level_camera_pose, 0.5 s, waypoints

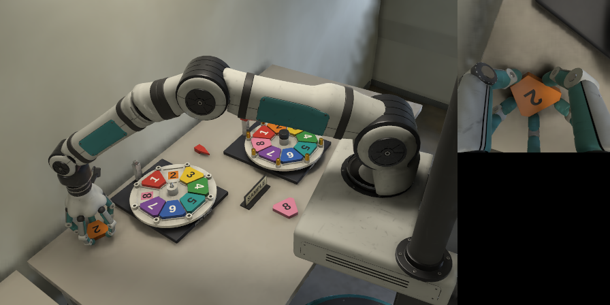R -428 896 802, 0 100 0, 50 0 -87, 63, tips 0 -39 146, 31 -10 147, 23 32 147, -24 33 146, -32 -10 147. Base. Camera 912, -5 63 77, 100 7 0
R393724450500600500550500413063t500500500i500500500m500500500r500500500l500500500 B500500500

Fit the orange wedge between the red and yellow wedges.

R393722451500600500551500414045t500511496i483505493m491485495r509487496l515505493
